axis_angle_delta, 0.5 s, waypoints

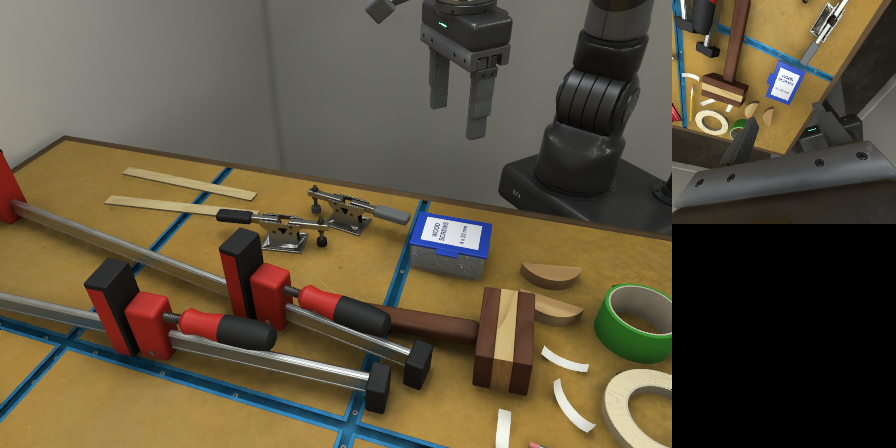R 512 151 241, -5 2 -100, -13 -99 -1, 78. Camera 883 587 511, -34 -71 -62, -90 44 -2

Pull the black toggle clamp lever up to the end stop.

position: 15.7 -12.5 -3.1; rotation: 0.08 0.27 -0.96 17.6; gripper: 5.5
